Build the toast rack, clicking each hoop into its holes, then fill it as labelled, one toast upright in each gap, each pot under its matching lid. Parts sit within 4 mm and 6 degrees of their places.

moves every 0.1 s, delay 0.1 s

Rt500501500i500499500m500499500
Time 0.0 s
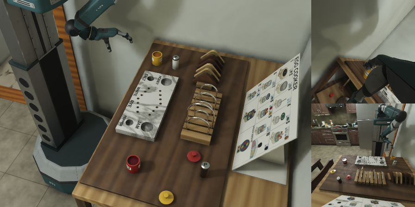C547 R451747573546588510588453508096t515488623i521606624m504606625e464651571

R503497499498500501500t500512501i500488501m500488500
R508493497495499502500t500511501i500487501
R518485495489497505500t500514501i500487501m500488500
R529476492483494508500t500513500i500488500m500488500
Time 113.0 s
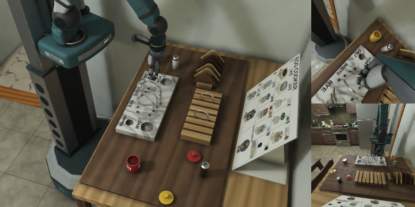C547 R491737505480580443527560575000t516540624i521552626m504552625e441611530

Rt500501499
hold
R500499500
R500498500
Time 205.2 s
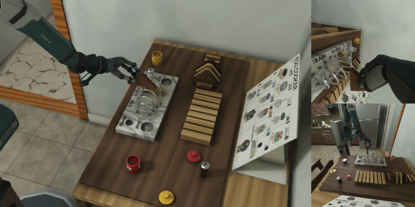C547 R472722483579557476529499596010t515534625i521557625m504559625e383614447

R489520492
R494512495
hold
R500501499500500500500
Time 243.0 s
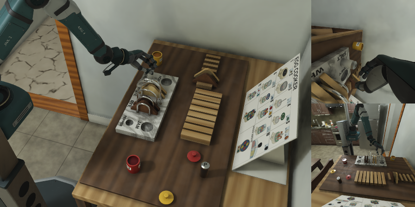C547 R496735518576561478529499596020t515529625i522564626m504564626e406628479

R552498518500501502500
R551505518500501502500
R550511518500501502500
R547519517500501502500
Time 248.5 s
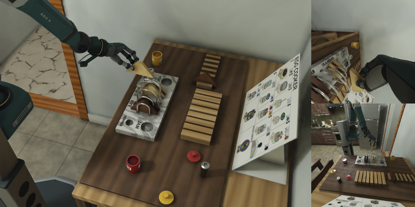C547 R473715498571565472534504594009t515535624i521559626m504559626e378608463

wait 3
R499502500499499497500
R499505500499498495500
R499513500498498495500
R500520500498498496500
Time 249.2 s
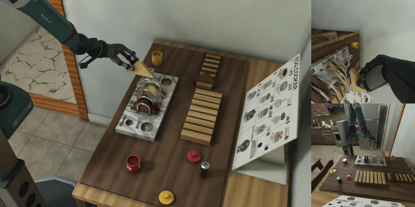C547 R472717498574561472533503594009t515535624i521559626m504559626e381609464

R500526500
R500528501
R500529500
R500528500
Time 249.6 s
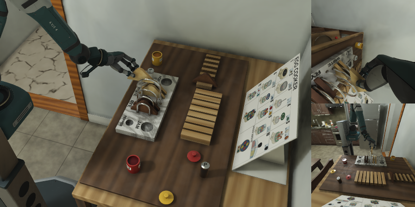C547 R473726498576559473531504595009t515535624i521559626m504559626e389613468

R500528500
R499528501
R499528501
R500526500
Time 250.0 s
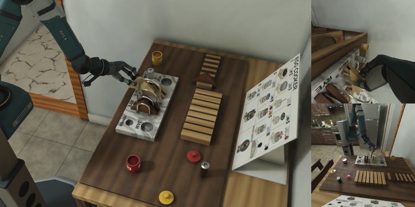C547 R473738498576559473531504595009t515535624i521559626m504559626e399620472

R500520500
R500515500
R499510500
R500506501
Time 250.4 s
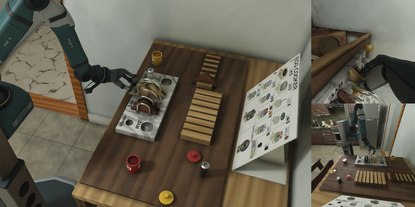C547 R473748498576559473531504595009t515535624i521559626m504559626e406627476

hold
hold
R499500500500500500500
hold
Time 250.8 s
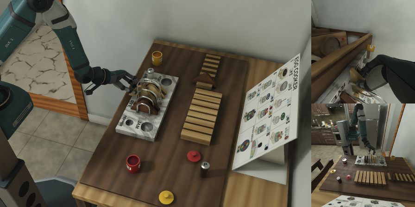C547 R473749498576559473531503595009t515535624i521559626m504559626e407628476

Rt501504499
Rt500501500i500499500m500499500
R499500500t500499500i500501500m500501500
Rt500497500i500503500m500504500
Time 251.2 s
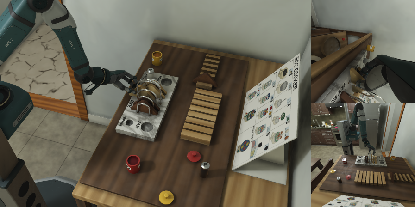C547 R472749498576559473531503595010t515535625i521559626m504559626e407628476

Rt500495500i500505500m500506500
R499499501
R497497501i500503500m500502500
R493493502501500500500
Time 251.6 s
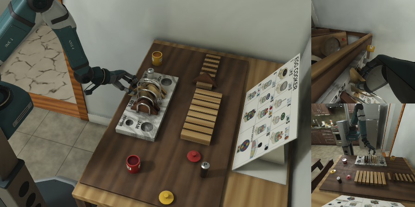C547 R472749498576559473531503595019t514530625i521563626m504565626e407628476

R488491503501499500500t501500500
R486495502500498500500
R486502499499498500500
R487509497498498499500
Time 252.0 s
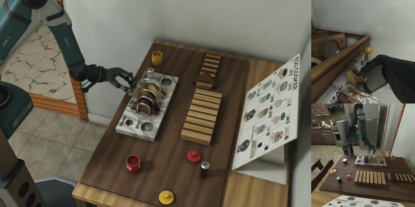C547 R467746499576559475529503596021t515529625i521565626m504565626e404625476

R486512495497497498500
R489511496497497498500
R493508497498498499500
R497504498
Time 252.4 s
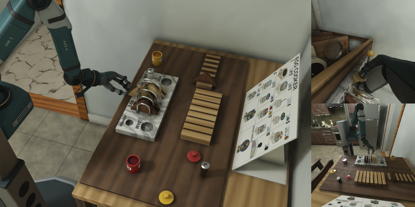C547 R462750498579557475526506596021t515529625i521565626m504565626e406628478

R499501499
hold
hold
R502500499499500500500
R505500497
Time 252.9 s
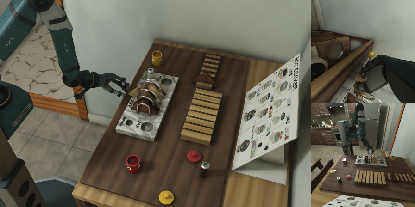C547 R461751497579556475526507596021t515529625i521565626m504565626e407629478

R510500496499501499500
R513500495498501499500
R514500495498501500500
R515500495498501499500
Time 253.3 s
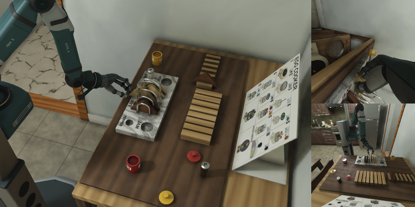C547 R466751495579555473527509596020t515529625i521565626m504565626e408629477

R514500495498501499500
R513500496
R509500497499501500500
R505500498
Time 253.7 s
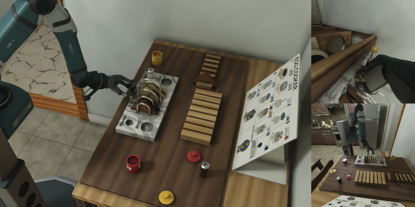C547 R472751494579553470529511595020t515529625i521564626m504565626e409630475

hold
R501500500
hold
hold
R497499500
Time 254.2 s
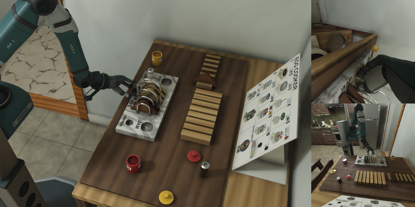C547 R473751493579553470529511595020t515529625i521564626m504565626e409630475

R494496501
R490489503501499500500
R486481504502499501500
R484469503502500501500
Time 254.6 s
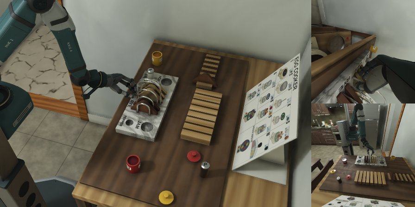C547 R469747494579554471528510596020t515529625i521564626m504565626e405626475

R485460501502500501500
R491456500502500501500
R499457502502501501500
R512465506
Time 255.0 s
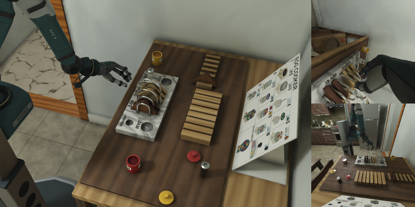C547 R465729495578556473528507596020t515529625i521564626m504565626e388612468

R525475510501501501500
R538487516501501501500
R547495519502501501500
R551499521
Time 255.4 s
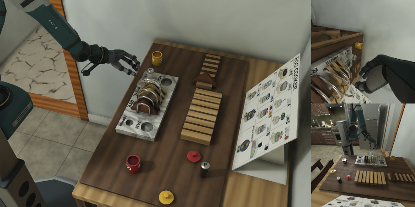C547 R479722501577558472530506595020t515529625i521564626m504565626e389613468

R551500522501501500500
R550502522501501500500
R549506521502501500500
R548512521502501500500
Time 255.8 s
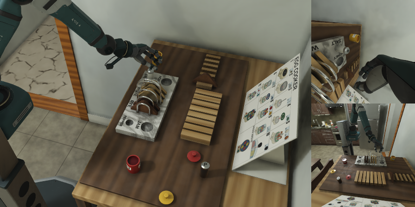C547 R500723510576559472531505595020t515529625i521565626m504565626e401622473

R546519520501501501500
R543526519501501501500
R541531518
R541533518502501500500
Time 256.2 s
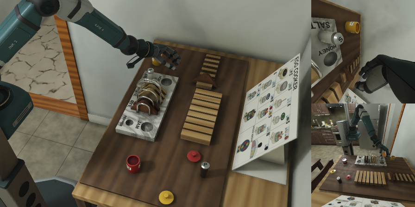C547 R519733517574561472532504594020t515529625i521565626m504565626e414637479

R540533518
R536530516
R530526514501500500500
R521518510
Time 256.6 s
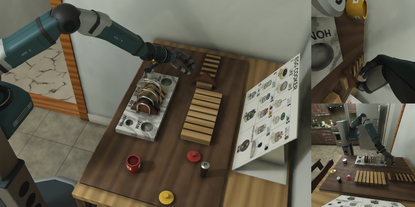C547 R534744523574561472534503594020t515529625i521565626m504565626e422652482

R512512506501500499500
R505506503
hold
R500500501500500500500
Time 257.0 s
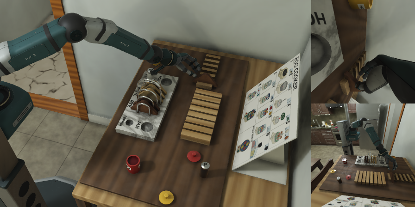C547 R539748525574561472534502594020t515529625i521565626m504565626e426662483

hold
hold
R499501500
hold
hold
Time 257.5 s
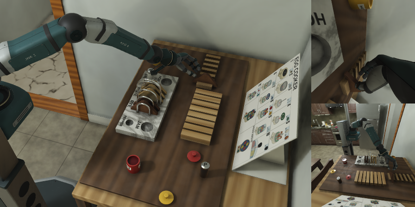C547 R538749526574561472534502594020t515529625i521565626m504565626e426662484

hold
R502501499
R504504498
R507508497499500501500
R509509497
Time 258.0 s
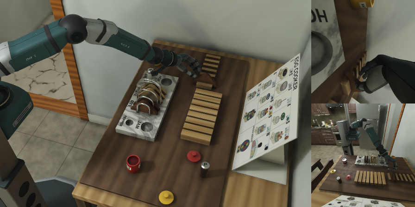C547 R540750525573562471534503594020t515529625i521565626m504565626e427664483

R509509497499500500500
R508507497t500506500i500494500m500494500
R506506498500501500500
R504503499t500506500i500494500m500494500
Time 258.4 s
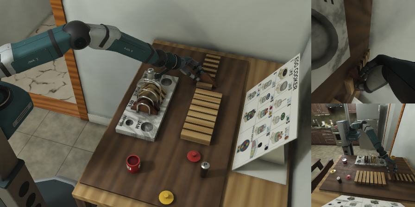C547 R543754523573561470535504594013t515533625i522561626m504561626e428670483

R501502499t500506500i500494500m500494500
Rt500503499i499498499m500498499
Rt501505498i499497499
hold
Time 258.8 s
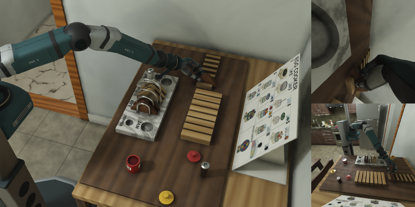C547 R544754523573561470535503594010t515534625i521559626m504558626e429670483

R500500500
R500497500i500497499
R500494500
R499488500
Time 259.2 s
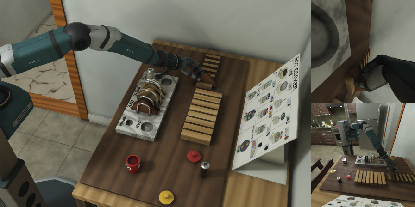C547 R544753523573562470535503594010t515534624i521559626m504559626e429670483

R498481499
R495470498
R493461497
R490453496
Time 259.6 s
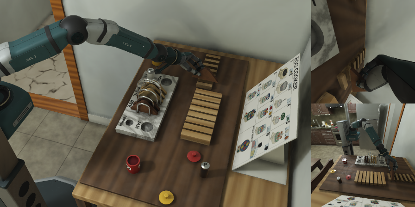C547 R542744523573561470535503594010t515534624i521559626m504559626e427663482

R489450495
R487449494499500500500
R485451493
R479459490
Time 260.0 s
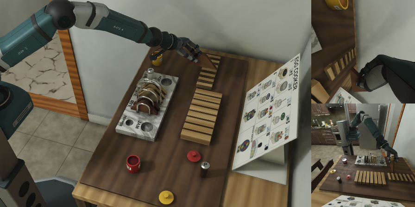C547 R536720520574561470535504594010t515534624i521559626m504559626e418642479

R471470487
R463482484500500500500
R456491482
R452497479
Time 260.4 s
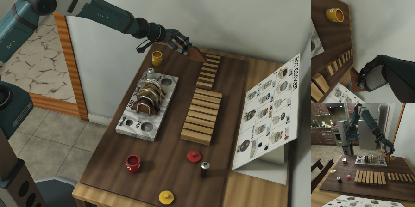C547 R521711514574561470535504594010t515534624i521559626m504559626e406627474

R450500478
R450501478
R450501478
R450501478t499504499
